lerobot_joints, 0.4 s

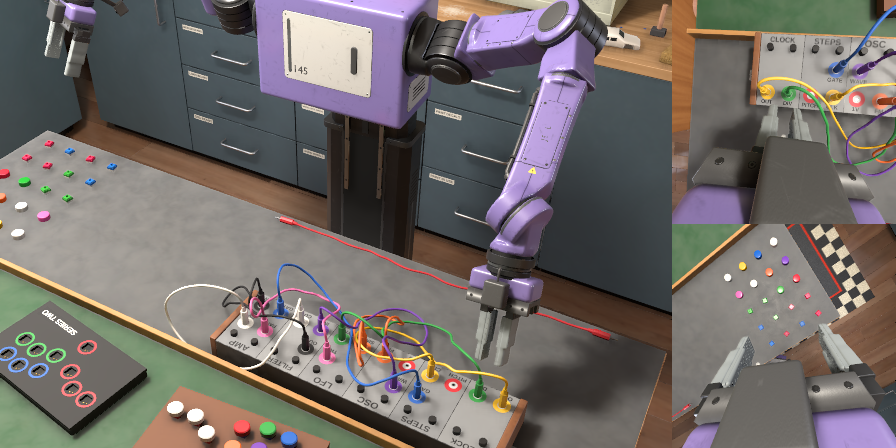R joints 67 117 134 130 65 100 -167, 355 -473 241, 39 -19 -90, -43 -90 0, 94. L joints 147 52 1 87 -49 -36 4, 576 522 96, 49 8 -87, -11 -98 -16, 20. Torso joints 732. Base. Camera 1394 691 972, -70 -37 -62, -46 89 0
{"right_j1.pos": 67.4, "right_j2.pos": 117.1, "right_j3.pos": 133.6, "right_j4.pos": 129.8, "right_j5.pos": 64.8, "right_j6.pos": 99.8, "right_j7.pos": -166.9, "right_grip.pos": 100, "left_j1.pos": 147.1, "left_j2.pos": 51.6, "left_j3.pos": 0.9, "left_j4.pos": 87.5, "left_j5.pos": -49.5, "left_j6.pos": -35.6, "left_j7.pos": 4.3, "left_grip.pos": 21, "t1.pos": 731.8, "forward.pos": 0.0, "left.pos": 0.0, "turn_left.pos": 0.0}

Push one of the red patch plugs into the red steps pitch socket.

{"right_j1.pos": 67.5, "right_j2.pos": 117.2, "right_j3.pos": 133.2, "right_j4.pos": 129.9, "right_j5.pos": 64.9, "right_j6.pos": 99.5, "right_j7.pos": -166.8, "right_grip.pos": 100, "left_j1.pos": 155.2, "left_j2.pos": 40.4, "left_j3.pos": -6.0, "left_j4.pos": 93.9, "left_j5.pos": -51.1, "left_j6.pos": -50.2, "left_j7.pos": 7.0, "left_grip.pos": 21, "t1.pos": 733.0, "forward.pos": 0.1, "left.pos": 0.0, "turn_left.pos": 0.0}
